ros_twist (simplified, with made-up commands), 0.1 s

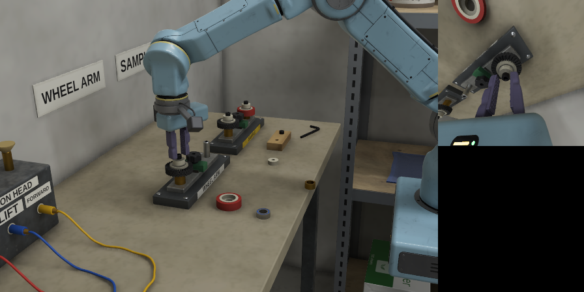R 611 243 954, 0 0 -100, 44 90 0, 20. Camera 191 1119 1337, 33 -87 -36, -94 -34 -3

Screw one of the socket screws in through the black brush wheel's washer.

twist: {linear: {x: -0.025, y: -0.006, z: -0.003}, angular: {x: -0.03, y: -0.01, z: 2.21}}
gripper: {position: 0.021}
